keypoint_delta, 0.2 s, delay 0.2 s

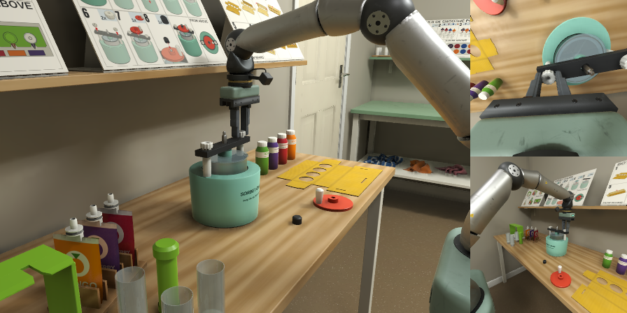R 13 213 1005, 0 100 0, -63 0 -77, 28. Camera 424, 0 27 96, 100 0 0

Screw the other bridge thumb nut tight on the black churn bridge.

R500501499502500484500500519
